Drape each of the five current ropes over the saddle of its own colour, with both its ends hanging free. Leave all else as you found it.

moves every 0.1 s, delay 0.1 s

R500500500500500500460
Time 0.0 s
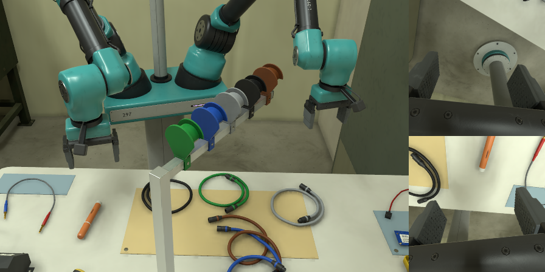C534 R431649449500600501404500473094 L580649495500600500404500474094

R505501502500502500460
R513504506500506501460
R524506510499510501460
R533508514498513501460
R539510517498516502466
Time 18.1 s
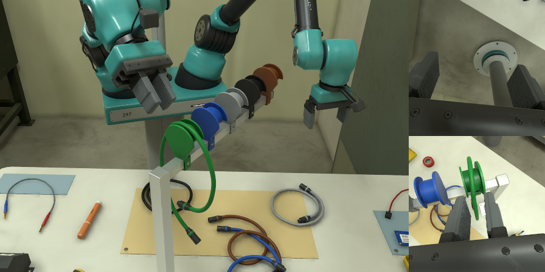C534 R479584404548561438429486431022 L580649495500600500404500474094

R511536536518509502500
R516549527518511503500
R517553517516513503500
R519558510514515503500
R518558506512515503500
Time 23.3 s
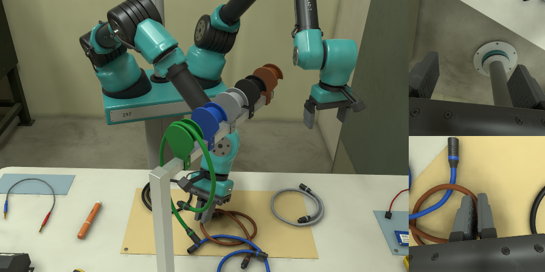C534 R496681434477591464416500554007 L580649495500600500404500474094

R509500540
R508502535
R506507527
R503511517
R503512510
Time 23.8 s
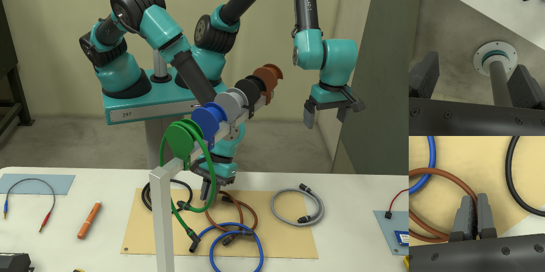C534 R499683452476591466418500557007 L580649495500600500404500474094

R501509505500500500525
R500505502
hold
hold
hold
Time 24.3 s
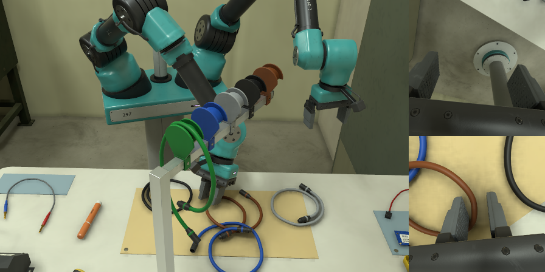C534 R500686454476591465418500557031 L580649495500600500404500474094

hold
R502496504
R506486511
R512475517
R515470522
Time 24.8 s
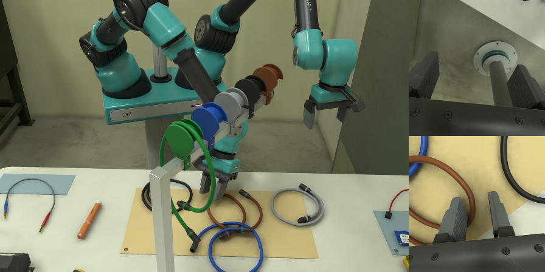C534 R502682457476591465418500557032 L580649495500600500404500474094

R513474519
R507487510
R502497502
hold
hold
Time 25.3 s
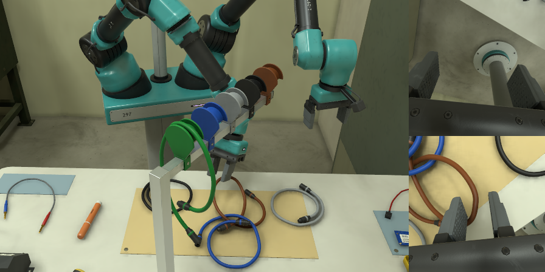C534 R506673464476591465418500557032 L580649495500600500404500474094

hold
hold
hold
hold
hold
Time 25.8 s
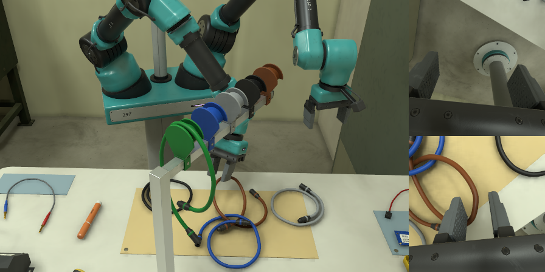C534 R506673463476591465418500557032 L580649495500600500404500474094

hold
hold
R500500500500500500468
hold
hold
hold
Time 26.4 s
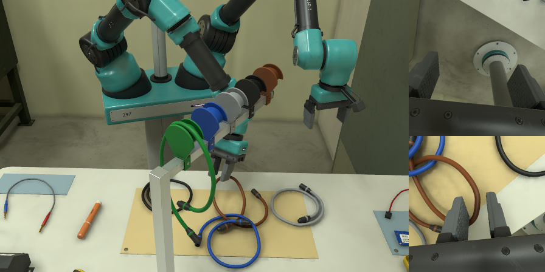C534 R506673463476591465418500557022 L580649495500600500404500474094

hold
hold
hold
hold
R496502499502499497500 L500500500500500500460
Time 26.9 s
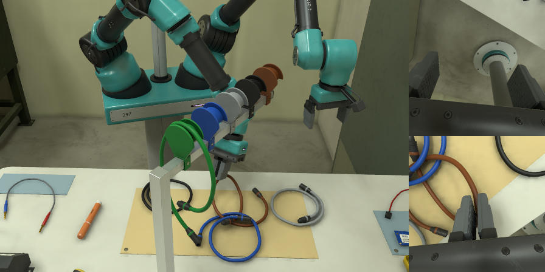C534 R506673463476591465418500557007 L580649495500600500404500474094

R492505497503499493500 L500499500500500500460
R488507496505500489500 L500499500500500500460
R484508496506500485500 L500500500500500500460
R481506495506499482500 L500500500500500500460
R480505496506499480500
